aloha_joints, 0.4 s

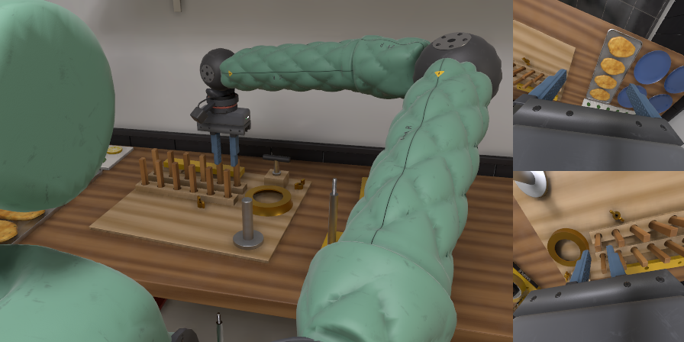R joints 110 24 -108 87 -72 81 -110, 850 -17 119, 0 0 -100, 19 98 0, 30. L joints 117 61 -92 105 109 -107 47, 697 377 316, 0 0 -100, 0 100 0, 110. Torso joints 549. Camera -158 -247 582, 89 14 -43, 15 -99 -2
[2.042, 1.059, -1.603, 1.833, 1.894, -1.868, 0.818, 1.00, 1.915, 0.412, -1.891, 1.519, -1.252, 1.414, -1.914, 0.27, 0.549]

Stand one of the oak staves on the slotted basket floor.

[2.042, 1.059, -1.603, 1.833, 1.894, -1.868, 0.818, 1.00, 1.915, 0.414, -1.891, 1.520, -1.253, 1.414, -1.915, 0.27, 0.549]
